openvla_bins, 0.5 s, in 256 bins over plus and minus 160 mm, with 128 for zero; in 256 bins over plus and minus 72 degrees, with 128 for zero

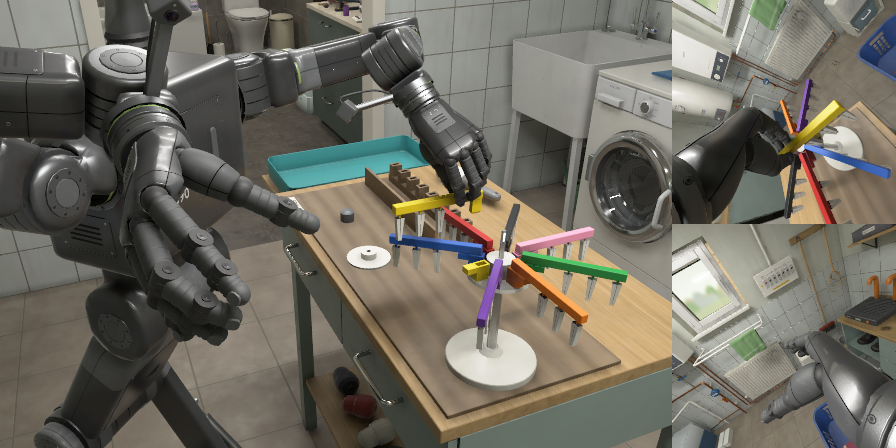R -44 20 426, 85 51 -11, -34 38 -86, 96, tips 15 -12 123, 21 106 124, 4 106 125, -13 107 122, -28 104 102. L 184 -46 961, 37 76 54, -41 -39 83, 8, tips 15 -35 124, 22 -57 126, 4 -59 125, -13 -52 121, -28 -53 109. Base. Camera 724, -3 -88 -47

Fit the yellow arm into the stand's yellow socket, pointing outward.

128 129 127 128 128 128 255 128 128 128 128 128 128 128 128 128 128 128 128 128 128 128 132 180 115 128 127 128 0 128 128 128 128 128 128 128 128 128 128 128 128 128 128 128 128 128 128
